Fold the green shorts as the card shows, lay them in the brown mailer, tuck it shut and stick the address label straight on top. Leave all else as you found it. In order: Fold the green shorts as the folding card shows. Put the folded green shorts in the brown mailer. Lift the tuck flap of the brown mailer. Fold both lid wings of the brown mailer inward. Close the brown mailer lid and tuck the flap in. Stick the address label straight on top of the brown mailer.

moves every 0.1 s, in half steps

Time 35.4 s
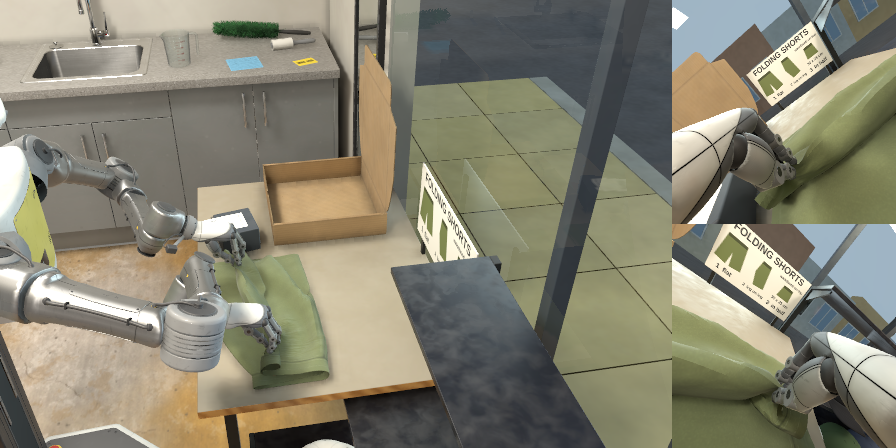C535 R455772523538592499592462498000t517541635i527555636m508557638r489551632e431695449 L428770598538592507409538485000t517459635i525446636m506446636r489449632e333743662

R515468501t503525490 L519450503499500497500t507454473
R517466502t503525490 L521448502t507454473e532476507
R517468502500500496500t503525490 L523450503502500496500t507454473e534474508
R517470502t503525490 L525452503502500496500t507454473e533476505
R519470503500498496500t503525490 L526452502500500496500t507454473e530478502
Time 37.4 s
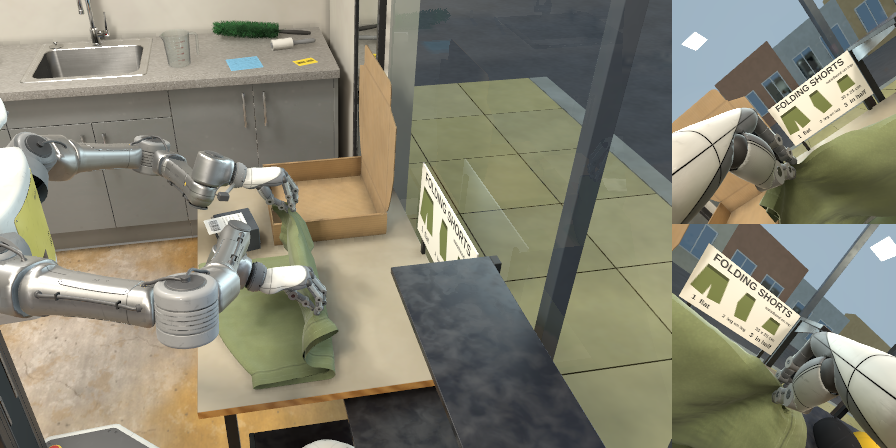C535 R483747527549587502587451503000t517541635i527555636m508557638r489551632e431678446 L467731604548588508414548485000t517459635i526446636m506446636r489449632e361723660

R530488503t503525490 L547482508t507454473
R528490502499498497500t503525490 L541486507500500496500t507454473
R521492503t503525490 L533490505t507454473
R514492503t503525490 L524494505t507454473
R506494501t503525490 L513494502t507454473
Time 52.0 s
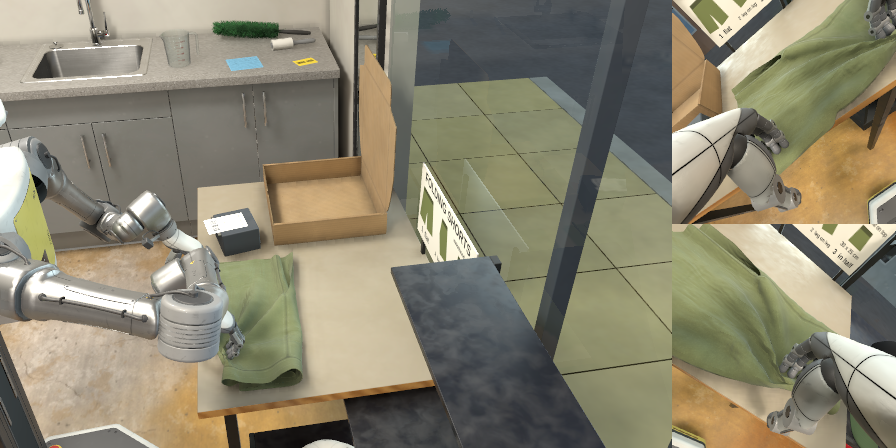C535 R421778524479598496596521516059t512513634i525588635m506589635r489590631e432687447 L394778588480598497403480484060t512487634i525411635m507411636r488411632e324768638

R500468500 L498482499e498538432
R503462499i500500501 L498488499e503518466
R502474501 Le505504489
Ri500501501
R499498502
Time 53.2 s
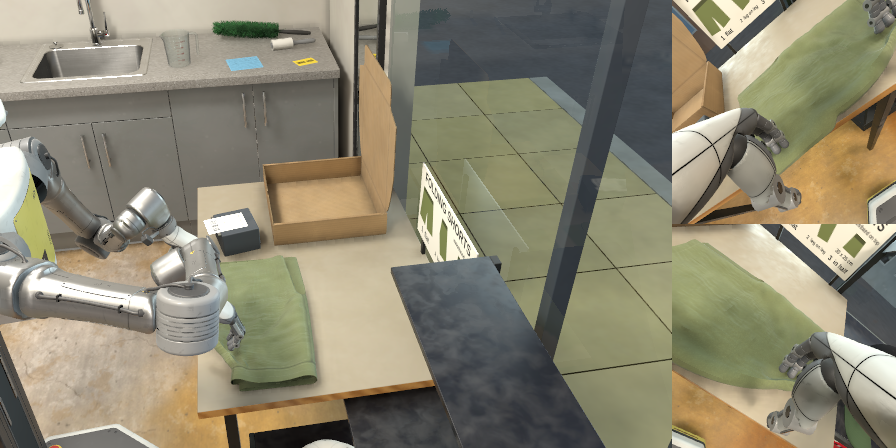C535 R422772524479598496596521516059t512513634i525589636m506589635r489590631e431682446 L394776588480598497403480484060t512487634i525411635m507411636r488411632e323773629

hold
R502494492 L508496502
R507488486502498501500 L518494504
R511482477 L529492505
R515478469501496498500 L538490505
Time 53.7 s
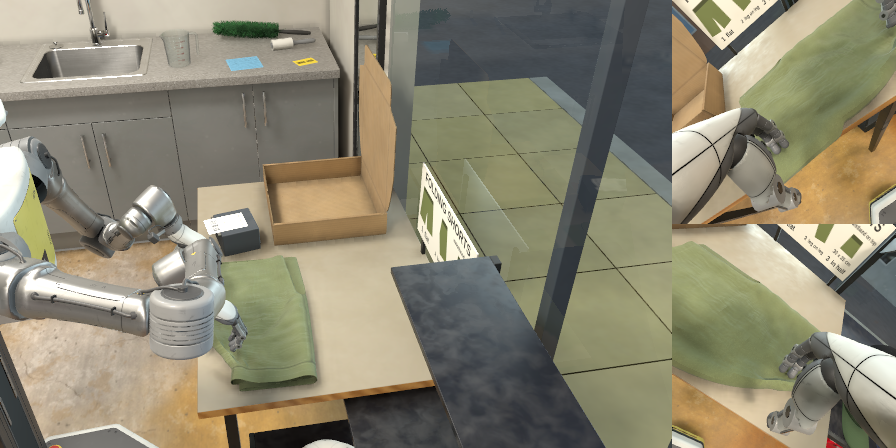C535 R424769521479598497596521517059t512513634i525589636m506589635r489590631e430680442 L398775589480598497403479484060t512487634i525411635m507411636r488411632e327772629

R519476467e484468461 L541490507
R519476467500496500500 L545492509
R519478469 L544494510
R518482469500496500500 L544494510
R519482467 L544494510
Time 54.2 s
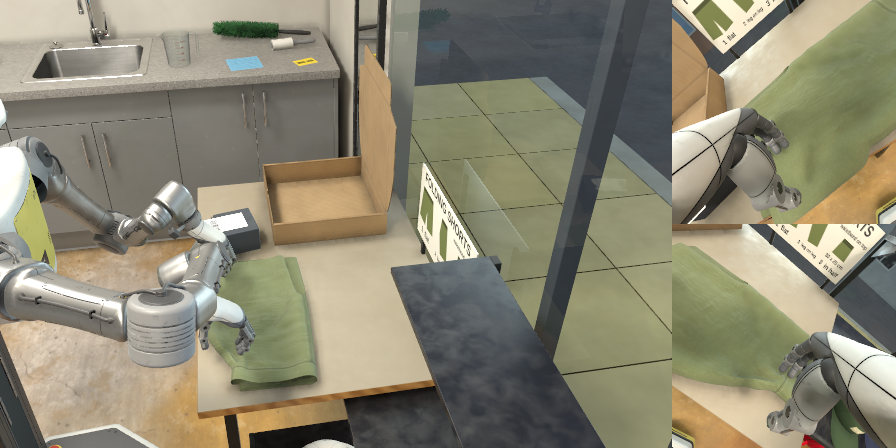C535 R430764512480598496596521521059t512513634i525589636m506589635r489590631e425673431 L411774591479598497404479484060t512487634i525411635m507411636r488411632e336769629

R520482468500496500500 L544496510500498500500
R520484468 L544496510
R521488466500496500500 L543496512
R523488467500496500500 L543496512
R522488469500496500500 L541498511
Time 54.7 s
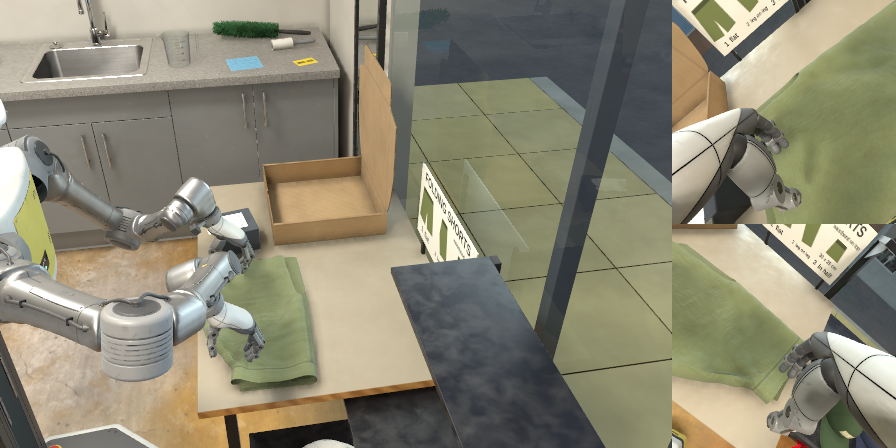C535 R436761504480598495595521524059t512513634i525589636m506589635r489590631e419669421 L423773594479598497404479483060t512487634i525411635m507411636r488411632e345766629

R522488469500494500500 L541498511
R523490467500494500500 L539498510
R523490467500496500500 L536502509
R522492469500496500500 L531508509498500499500
R521492470501496498500 L528516507
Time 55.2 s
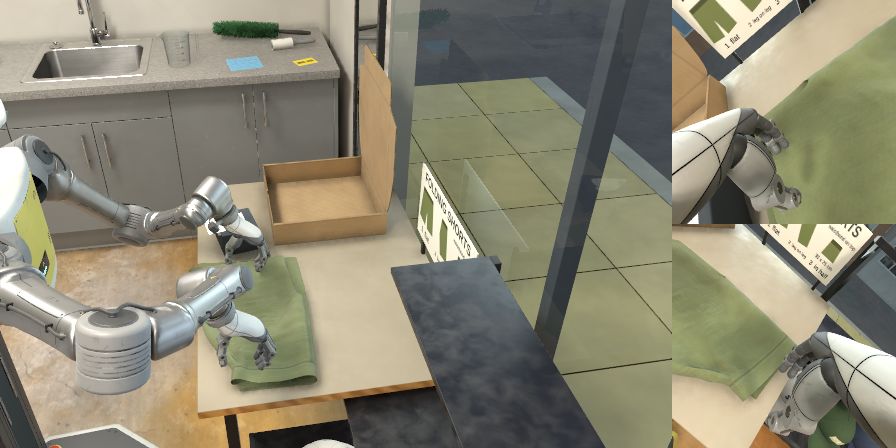C535 R443759495480598494593521529059t512513634i525589636m506589635r489590631e413667413 L433774597479598496404478483060t512487634i525411635m507411636r488411632e351763629

R519494474501496498500 L522524506
R513496482 L515522505
R509498487500498500500 L509516504
R503498495 L504508502
hold
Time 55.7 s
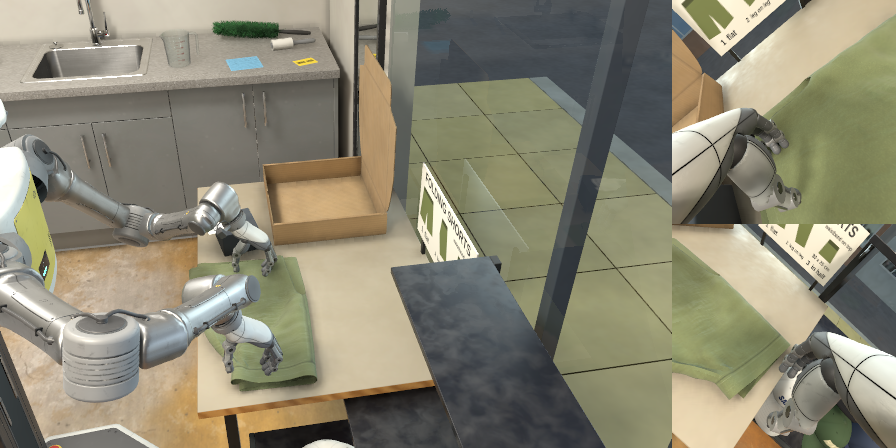C535 R446758491480598495593521531059t512513634i525589636m506589635r489590631e409667410 L437779597479598496404479483060t512487634i525411635m507412636r488411632e351763629

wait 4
R496498503 L498498504
hold
hold
hold
L501500503
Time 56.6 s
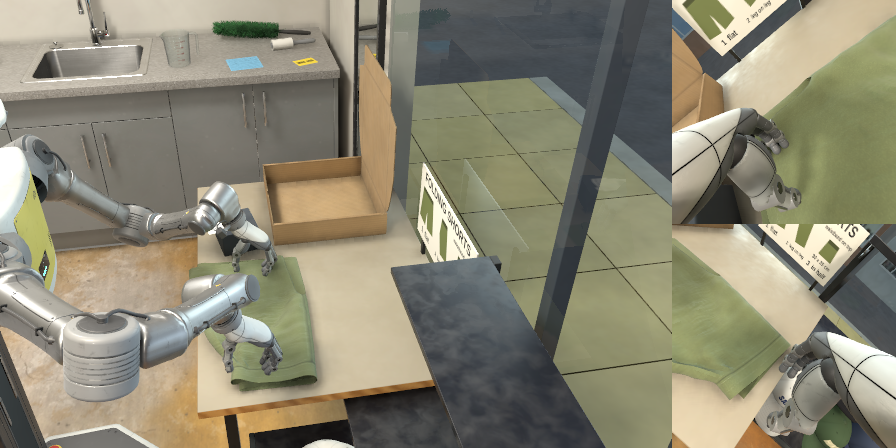C535 R446758491480598495593520531059t512513634i525589636m506589635r489590631e410667410 L437779598479598496404479483060t512487634i525411635m507412636r488411632e351763629

L506500505
L511498510
L514498512
L514498512
L514500512
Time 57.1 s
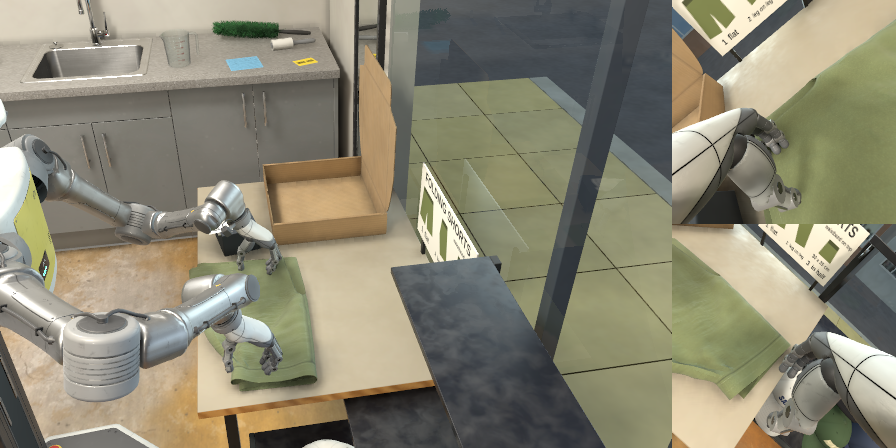C535 R446758491480598494593520531059t512513634i525589636m506589635r489590631e410667410 L440779600479598496404478483060t512487634i525411635m507412636r488411632e353762630

L515498514
L515498514
L513500511
L511500510
L507498508
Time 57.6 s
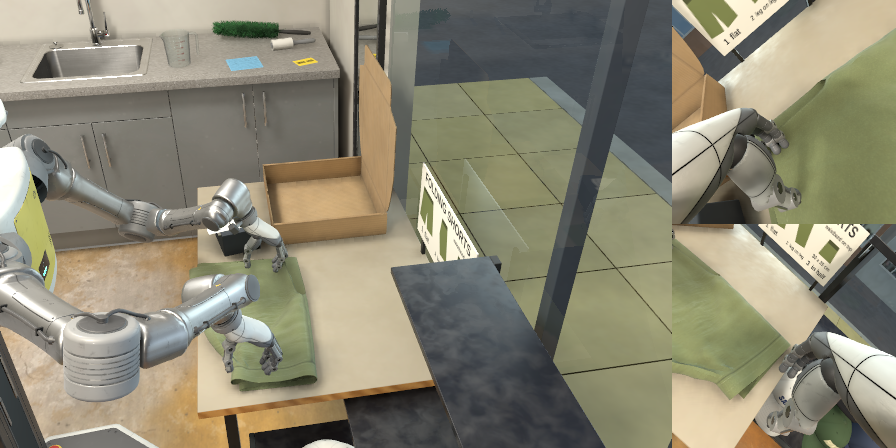C535 R446758491480598495593520531059t512513634i525589636m506589635r489590631e410667410 L444779603479598496404478483059t512487634i525412635m507412635r488411632e355760630

L506498505m500499500
hold
hold
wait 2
L497500501i501500501
L497502501m499499500
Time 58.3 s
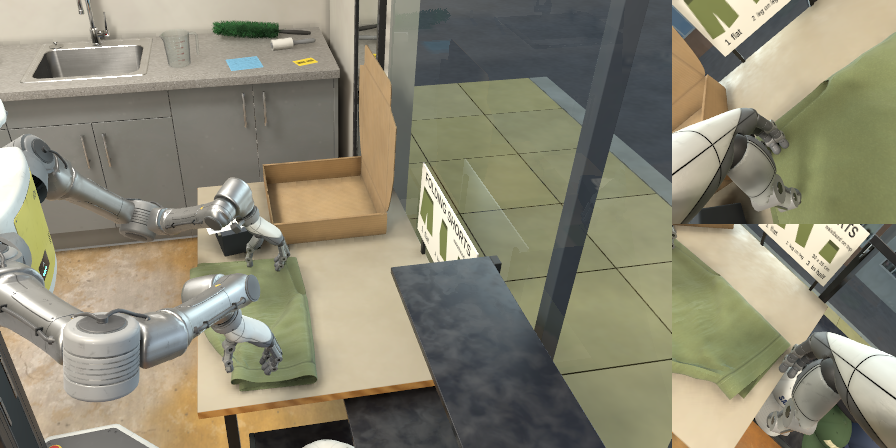C535 R446758491480598495593520531059t512513634i525589636m506589635r489590631e410667410 L445779603479598496404479483060t512487634i525412635m507412635r488411632e356760631

L497502501
L499502502i500499500
L505502504
L510502507
L513502509i500498500m500498500
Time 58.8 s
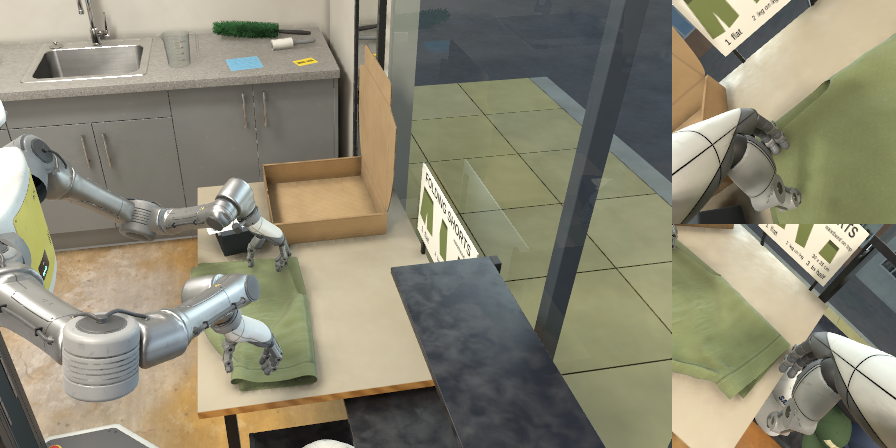C535 R446758491480598495593520531059t512513634i525589636m506589635r489590631e410667410 L446780604479598496404479483059t512487634i525413636m506412635r488411632e356759631

L515500510i500497499m501498500
L517500511
L517500511i500496499
L513500509
L508500506i500497500m500498500
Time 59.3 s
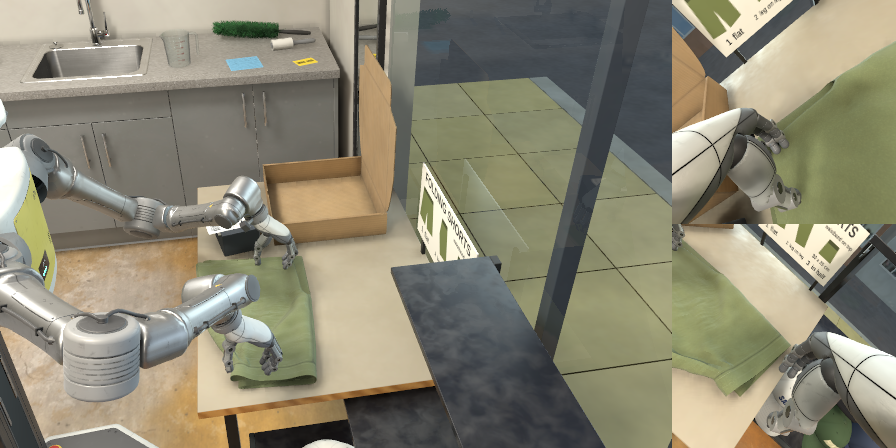C535 R446758491480598495593520531059t512513634i525589636m506589635r489590631e410667410 L451780606479598496404479484060t512487634i525412635m507412635r488411632e359757631

L505500504
L501500503i500497501
hold
Lm499498501
hold
Rt500501500i500499500m501498500r500498500 L497498501t500498500i500501500m500500501r500502500
R496500503t501505500i500495500m501495500r500495500 L498484499t501495500i500505500m500505500r500505500
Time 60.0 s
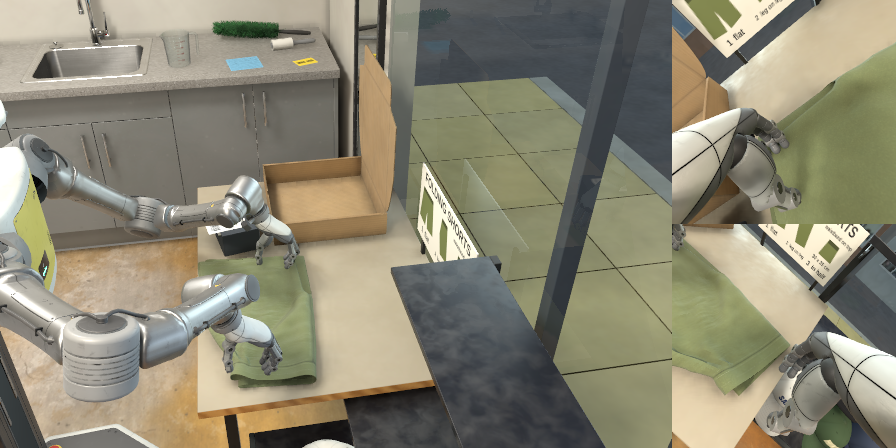C535 R446758491480598495593520531059t512513634i525588636m506588635r489589631e410667410 L451779606479598496404479484060t512487634i525412635m506411635r488412632e359757631

R496502505499498497500t501508500i500492500m500495500r500491500 L500468496t501492500i500509500m500508500r500509500
R493504505499496497500t501504500i500495500m500495500r500495500 L502456487501506498500t502490500i500511500m500511500r500510500
R492504507502494496500t501504500i500495500m500495500r500495500 L502452479499514497500t500497500i500502500m500501500r500505499
R492504507502494496500t500500499i500499500m500499500r500497500 L504456469499520497500t501482496i499509498m500505498r500504499e525478503
R492506507502496496500t501510498i500493498m500498499 L509460460500524496500t500499500i500502500m500502500r500502500
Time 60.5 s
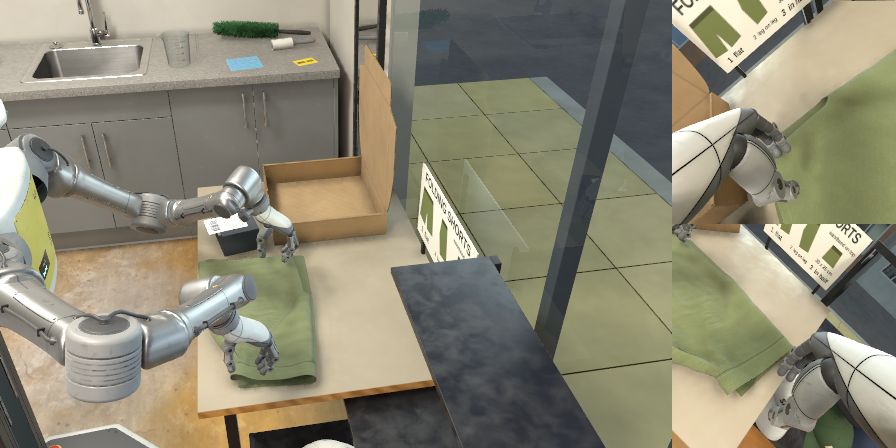C535 R445760492483598494592518534044t514520634i525580636m507581635r489580631e410667410 L453770602480598498402480492040t514476634i525422635m506419635r489422631e364753631

R491506509502496496500t500501500i500498500m500499500r500499500e507500508 L512466453500526496500t500498500i500503500m500505500
R492506507502494496500i500498500m500499500 L516470445498526495500t499503501m500499501
R492506507500494496500t500509499i500494500m500496500 L517472439498526495500t501483496i499509498m500504499
R492506507500496496500t500500501i500501500m500499500 L517472433498526495500t500501500i500500501m500501500
R492506507502496496500t500499500 L519476429498526495500t500495499i500503499m500503499
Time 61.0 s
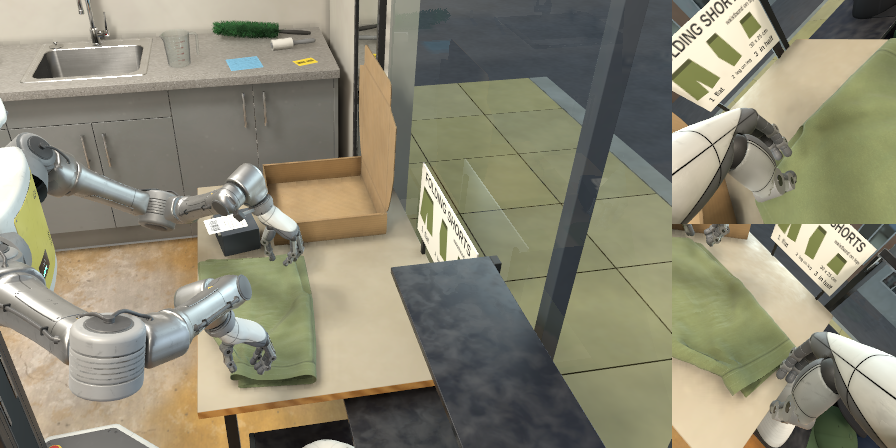C535 R444762494486599494591515539032t515528633i525574635m507578635r489579631e411668411 L458762587485599502402485516022t516465632i524429634m506424635r489424632e372749627

R492506507502494496500 L520478427498524495500t498509502i501495501m500500501
R492506507502494496500 L519480425498526495500
R492506507502494496500 L519484425498526495500i500497501
R492506507502496496500 L518488427498526495500
R492506507500496496500 L516490430498526495500t500501500
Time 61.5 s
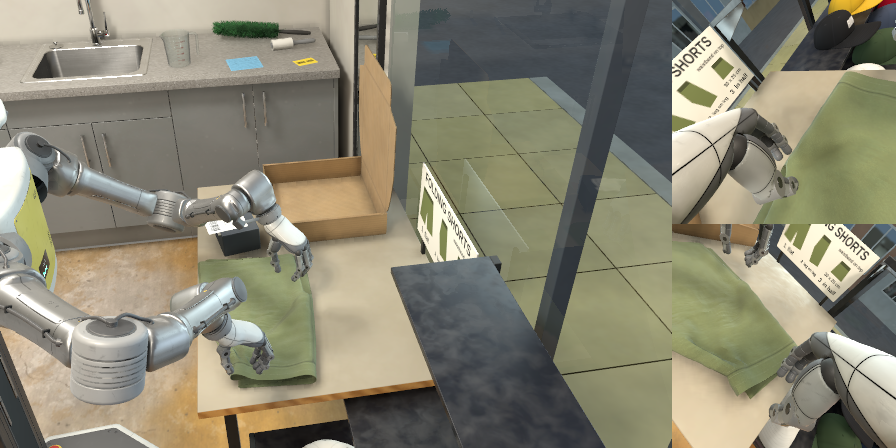C535 R443764496490599496589511543040t514523634i525579635m507579635r489579631e411670411 L464758567490599504408489538033t515474634i525424636m506424636r489424632e381744618

R492508507500494496500 L515494434498526495500
R494508508502494496500 L517496435496526494500
R494506508502496496500 L514500435495526496500
R494506508502496496500 L515502434495526496500
R492508507502494496500 L513506433495526496500e528470480
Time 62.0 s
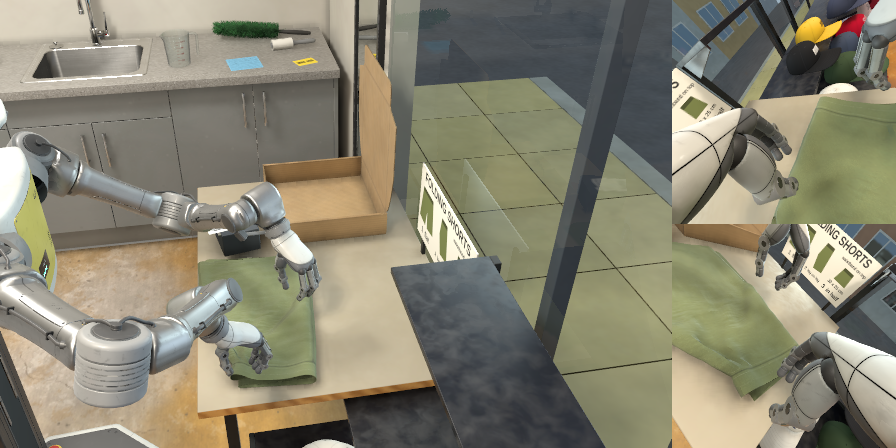C535 R442766497493600496588508547040t514523634i525579635m507579635r489579631e412671411 L469758549494600504420493560033t515474634i525425636m506424636r489424632e387740609

R492508507502494496500 L516506432495524496500e529462485
R492508507502496496500 L515510434495524496500e531458486
R495506506502496496500 L513512433495526497500e529462477
R495508506502496496500 L514514435495526497500
R495508506502494496500 L514514435495526496500
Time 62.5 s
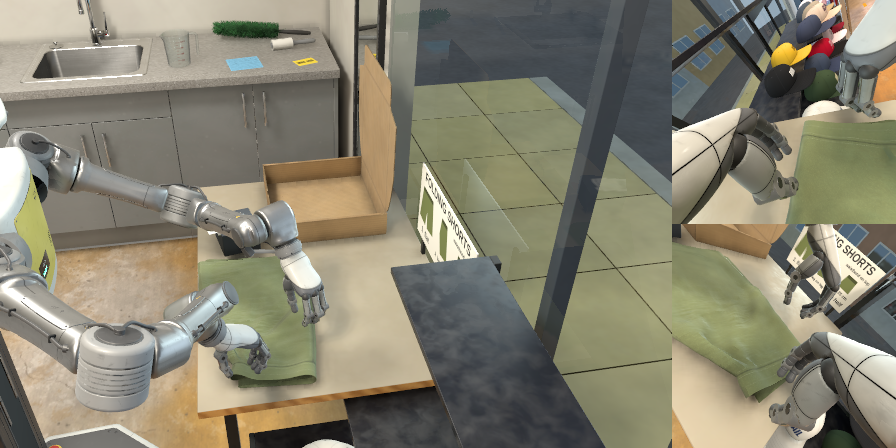C535 R441769499496600498586504551040t514523634i525579635m507579635r489579631e412674412 L474761531497600502436497577033t515474634i525425636m506424636r489424632e395731604

R492508507502494496500 L512516435495526496500
R492508507502496496500 L513518437495526496500
R494508508503496495500 L511522441495524496500
R495508506503494495500 L509522446495522496500
R495508506 L507526454497514496500
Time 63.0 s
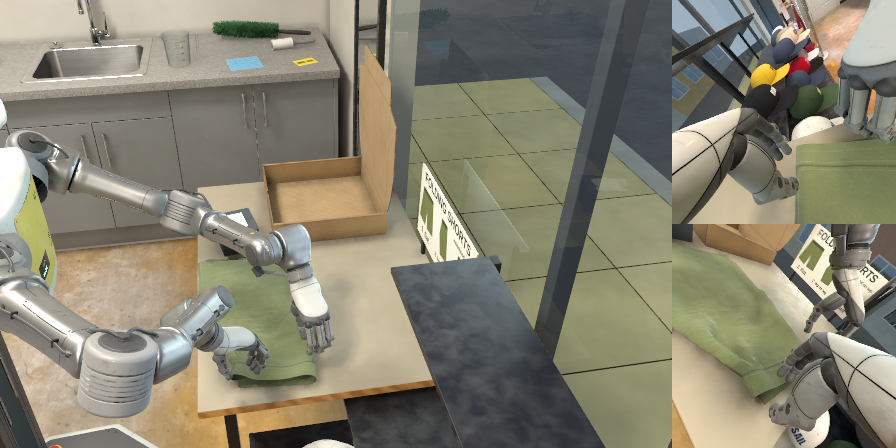C535 R440772500500600500583500556040t514523634i525579635m507579635r489579631e413677411 L478767514500600499455501589033t515474634i525425636m506424636r489424632e398727589

R496506505501496498500 L506530461
R496504505 L502528472
R496502503501498498500 L502520483500500500500e503488475
L499508493e506486487
R496498503
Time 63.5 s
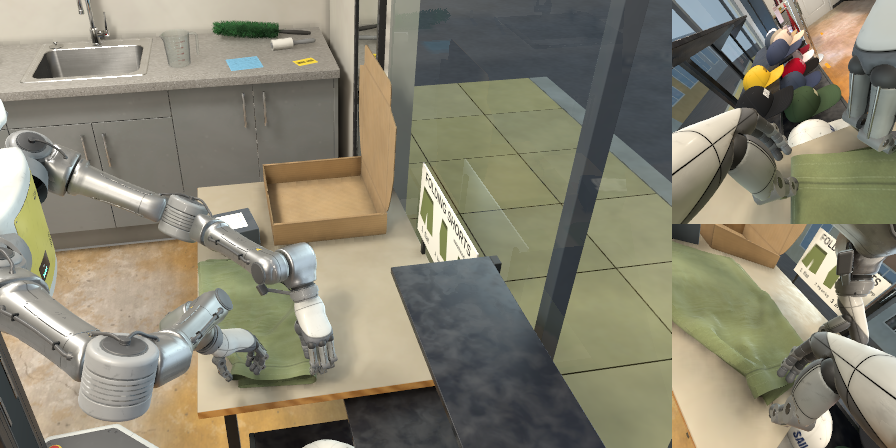C535 R440773501501600500582499557040t514523634i525579635m507579635r489579631e413678411 L480773507501600499458501591033t515474634i525425636m506424636r489424632e399725582

hold
L496498503
R497500501
R496502503 L492498498500504500500
R496506505500502500500 L485498495498508499500
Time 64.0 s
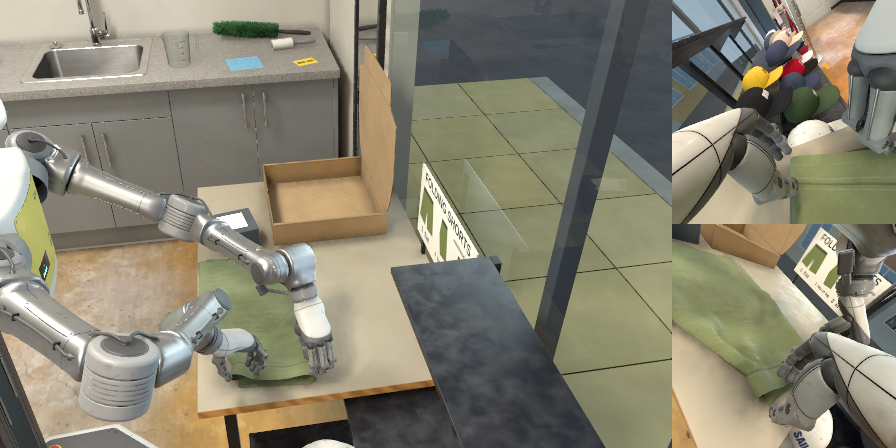C535 R439774501501600501582499557040t514523634i525579635m507579635r489579631e413678412 L479774506501600499459501591033t515474634i525425636m506424636r489424632e399725582

R494510508501504498500 L481500493498512499500
R492514507501506498500 L479504492500514500500
R493516505 L480508490500516500500
R496518505500502500500 L482512491500516500500e503488490
R498516504 L485516495500512500500e506486492
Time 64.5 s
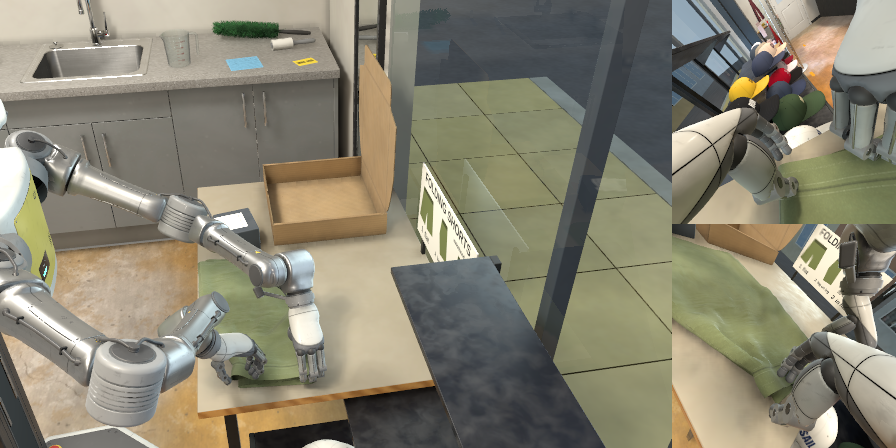C535 R438778503502600501584498555040t514523634i525579635m507579635r489579631e414683413 L475776503501600498472502596033t515474634i525425636m506424636r489424632e399725581

R498514504 L490518497500508500500e504488493
R496510503 L493518501e502492492
R497506501 L496514500e500494491
L496508500e502494492
hold
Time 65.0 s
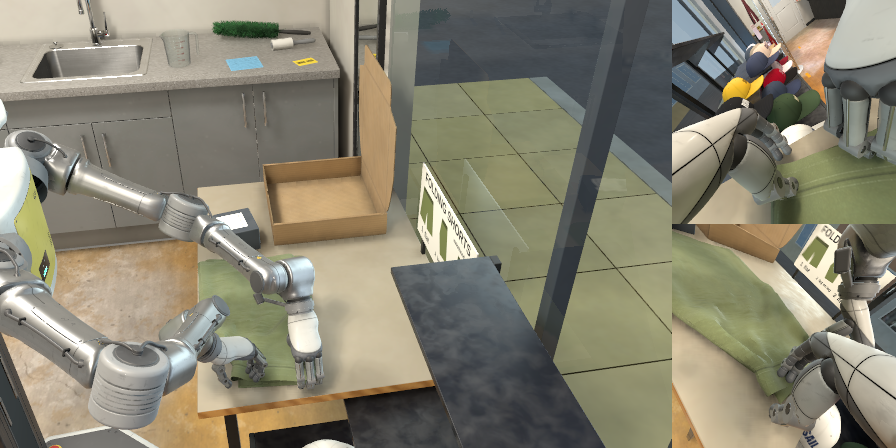C535 R438780503502600501584498555040t514523634i525579635m507579635r489579631e415685413 L474781503501600498474502597034t515474634i525425636m506424636r489424632e400723581

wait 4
L496496503
hold
hold
hold
R496500503 L496500503
R496502503
R497504501 L495500502t500501501
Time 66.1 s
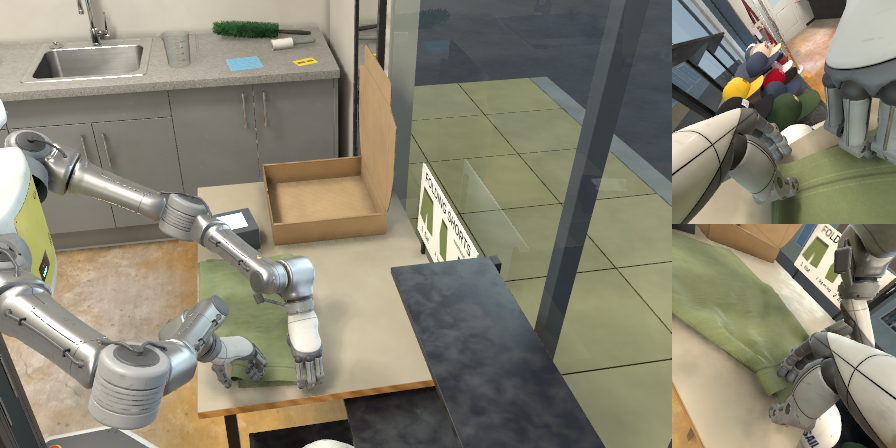C535 R438781503502600501584498555040t514523634i525579635m507579635r489579631e415685414 L474781503501600498474502597033t515474634i525425636m506424636r489424632e400723582

R497504501 L495500502
R497504501 L496502503
Lt500501500
L497502501
R497504501i501500500
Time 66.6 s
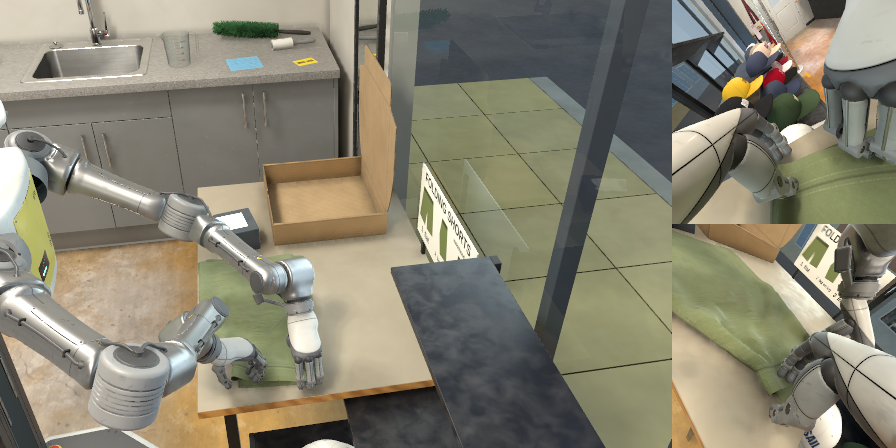C535 R438781503502600501584498554040t514523634i524578635m507579635r489579631e415686414 L474781503501600498474502597033t515474634i525425636m506424636r489424632e400724581

hold
Rm500500501 L496502503
hold
Ri500501500
R497504501 Lt500502500
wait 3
R496506500i501502501
hold
Rm499501500
Rm499501500 L497502501
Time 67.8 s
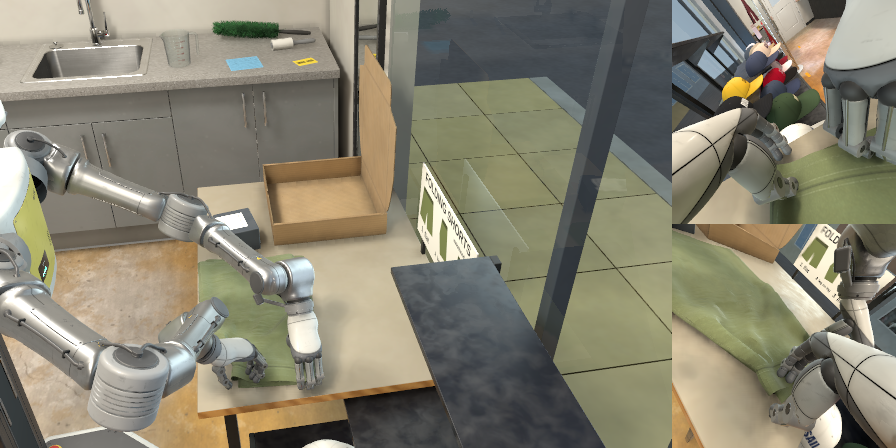C535 R439781503503600502584497554039t514523634i525578635m506578635r489579631e415686413 L474781503501600499474502597033t515474634i525425636m506424636r489424632e400724581

hold
Rm500501501
R497506501t500503500i500497500m500497500r500497500 L496502503500500500500t500498501i500504500m500504500r500504500
R498506504501500498500t501504500i500495500m500495500r500495500 L496502505504500502500t501496500i500506500m500506500r500506500
R500506504502500496500i500495500r500495500 L496504505505500503500t501496500i500506500
R501506503502500496500t501503500i500495500m500496500r500495500 L496504503508500502500t501495500i500506500m500506500r500506500
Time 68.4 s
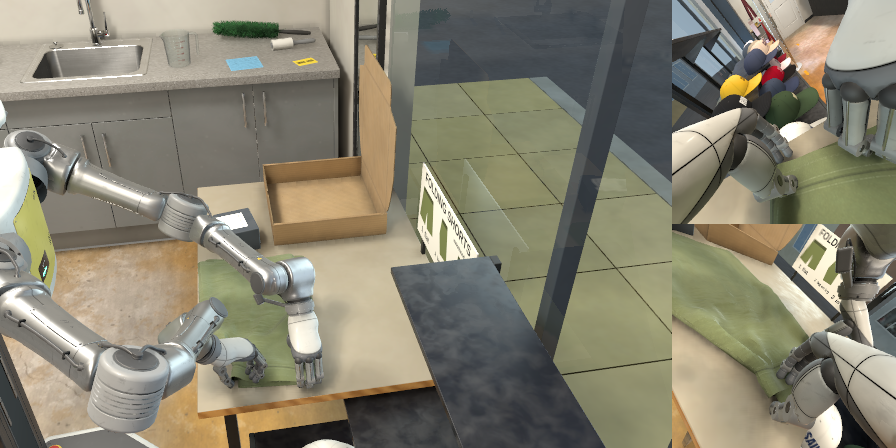C535 R439782503505600503584495554032t515526634i525574635m506575635r489575631e414687413 L474781504500600501474499597025t515471634i525430636m506429636r489429632e400723580

R501506503501500498500t500503500i500496500m500496500r500495500 L496502505i500506500m500506500r500506500
R501506503i500496500m500496500r500495500 L496502505502500501500i500506500m500506500r500506500
R503504504t500503500i500496500m500496500r500495500 L495504506t501495500i500506500m500506500r500506499
R503504504t500503500i500496500m500496500r500495500 Lt501495500i500506500m500506500r500507499
R501504503t501503500i500496500m500496500r500495500 L495502506t501495500i500506500m500506500
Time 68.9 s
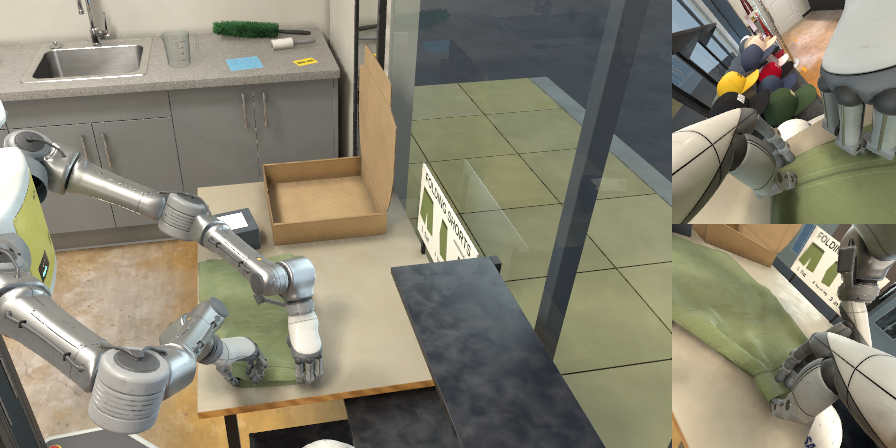C535 R441782504506600504584493554022t515530634i524568635m506568635r489567631e415688413 L474781505499600504474496596012t516466635i525438636m506438636r489437631e400722580

R501504503t501504501i500496501m500496501r500495500 L493504505t501494500i500507499m500507499r500505500
R501506503r500495500 L493504505t501494500i500507499m500507499r500505500
R503504504t501504500i500496500m501496500r500495500 L495504506t501494500i500506499m500507499r500505500
R503506504t501506500i500494500m501495500r500495500 L495504506t501493499i500505499m500506499r500506500
R503506504t501506500m500495500r500495500 L495504506t501495499i499502500m500502499r500507499
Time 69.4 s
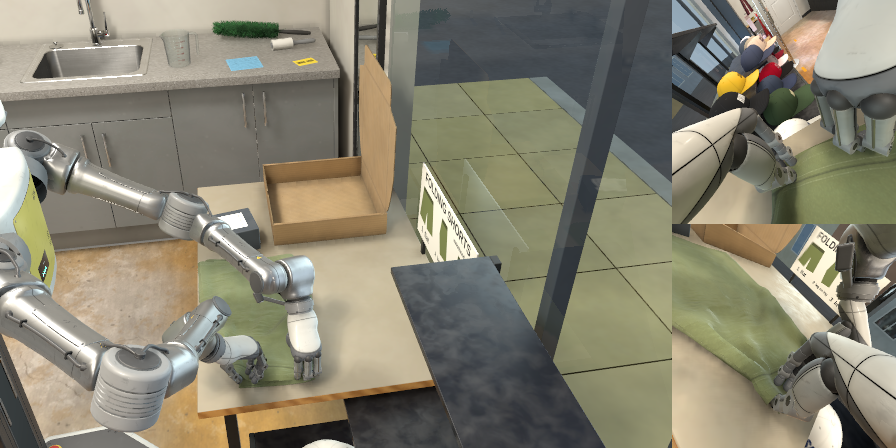C535 R442781505506600504584493554012t516534635i524562635m506563635r489560631e415688414 L473781506499600504474496597001t516463635i526445636m507445636r489442632e400722581

Rt501506500i500495500m500496500r500495500 Lt502479493i497511496m499507497
R497506501t501506500i500494500m500495500r500495500 Lt505463483i494520491m499511494
Rt501507499i500494499m500495500r500495500 L496504505t507452473i493526486m499515491
R496506500t501507499i500499499m500495500 Lt507453473
Rt501508499i500501499m500499499 Lt507453473m499514492
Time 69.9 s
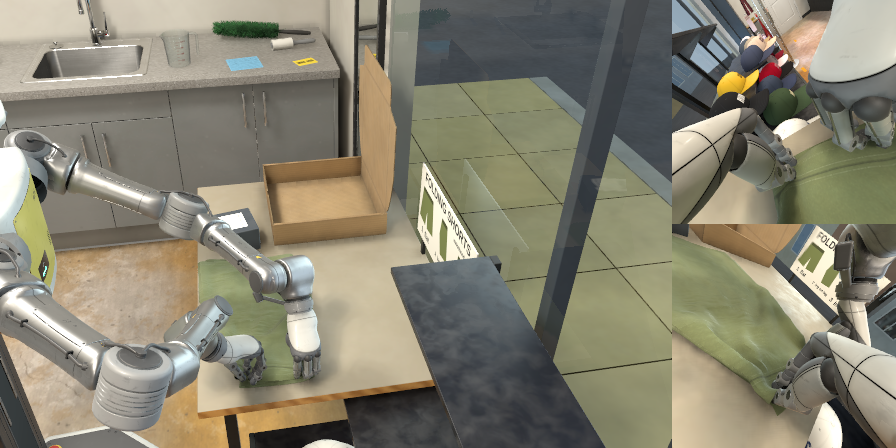C535 R442781505506600504584493554000t517540635i524554636m507558636r489552632e416687415 L473781506499600504474496597000t517460635i525446636m505448635r489447632e400723582

R496504500t501512496i499493498m500496498 L496502503t507454474i492526486
Rt504530488i497483493m499491496 Lt507454474
Rt506543476i494474487m499485493 Lt507454474
Rt507546473i494472485m499485492 Lt507454473
Rt507545473 Lt507454473m500513492
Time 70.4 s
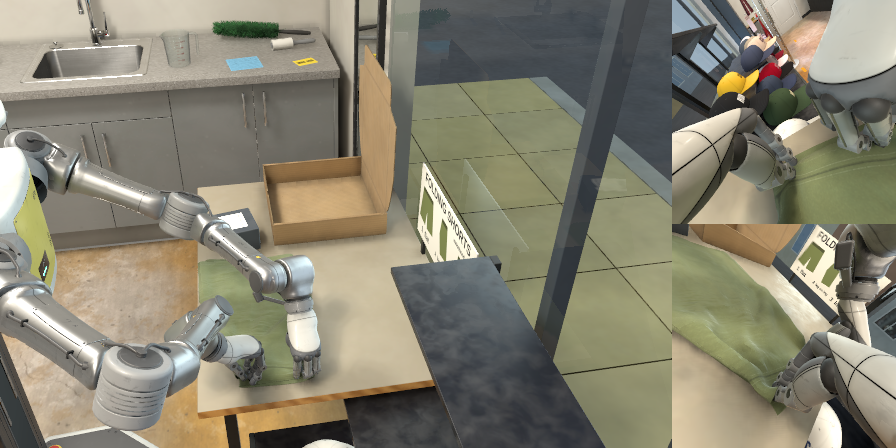C535 R442781505506600503584493554000t517543635i524553635m510557635r489552631e416687415 L473781506499600504474496597000t517459635i526447636m506449635r489447632e400723582

Rt506545473 Lt507454473
Rt506544474 Lt507454474
Rt506544474 Lt507454474
Rt506544474 Lt507454474
Rt506544474 Lt507454474
Rt506544474 Lt507454474
Rt506544474 L497502505t507454474
R496498505499500502500t506544474 L496496507t507454473
R496490507498500504500t506544474 L496488513496500498500t507454473
R497478510497500505500t506544474 L494478517494500499500t507455473
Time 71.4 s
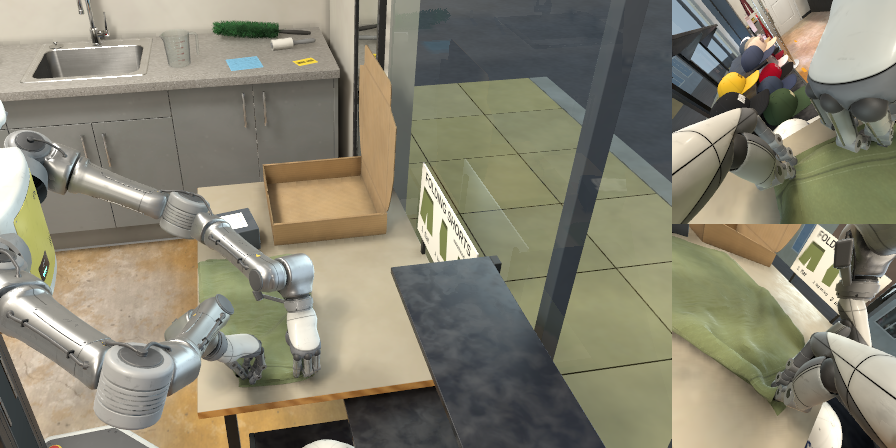C535 R442781506504600503584495554000t517544634i525553635m509557635r489552631e416686415 L473780507500600503474497597000t517458635i526446636m505449635r489448631e400723584

R497468514496498505500t506544474 L494470522492498498500t507455473
R497462514496498505500t506544474 L495466520492498498500t507455473
R496464513496500503500t506544474 L494466517494500499500t507455474
R496464513497500501500t506544474 L495464515496500500500t507455474
R497464514496500500500t506544474 L497464516496500500500t507455474
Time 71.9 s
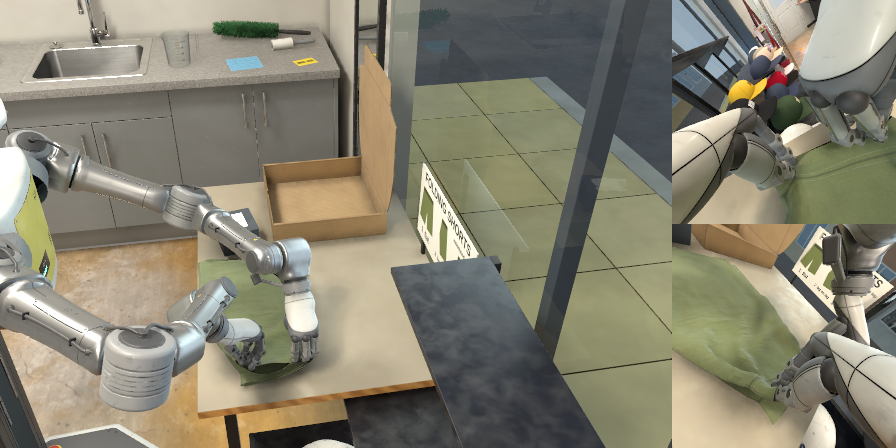C535 R442772509502600500584499555000t517544634i525553635m509557635r489552631e418680418 L472772511501600497474503596000t517458635i526446636m505449635r489448631e400723593

R498464513496500500500t506544474 L496464513t507455473
R496466513496500500500t506544474 L496464513496500500500t507455473
R497468512496500500500t506544474 L497466512t507455474
R497472512t506544474 L497470510t507455474
R497478510t506544474 L498476508498500499500t507455474
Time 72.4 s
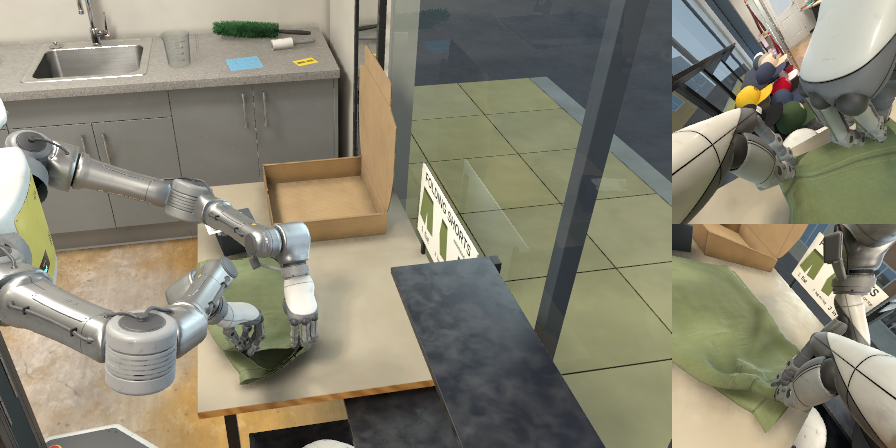C535 R442764511501600496584501555000t517544634i525553635m509557635r489552631e419675420 L472764514501600494474506596000t517458635i526446636m505449635r489449631e400721597

R497484505498500499500t506544474 L497482505t507455474
Rt506544474 Lt507455473
R496496503t506544474 Lt507455473
Rt506544474 Lt507455474
Rt506544474 Lt507455474
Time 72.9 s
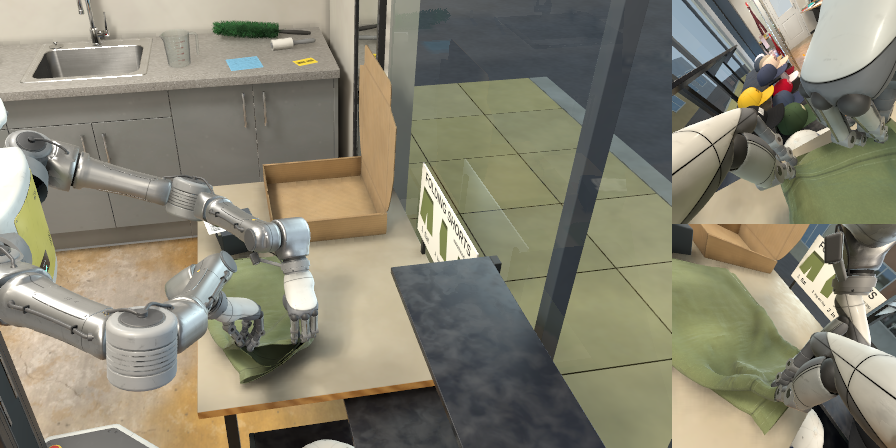C535 R442762512502600496584501555000t517544634i525553635m509557635r489552631e419674421 L472762514501600494474506596000t517458635i526446636m505449635r489449631e400721598

Rt506544474 Lt507455474
Rt506544474 Lt507455474
Rt506544474 L497498501t507455473
R498504499t506544474 L497506496t507455473
R498514495502500501500t506544474 L496514494t507455474
R499524488504500502500t506544474 L496524489502500501500t507455474
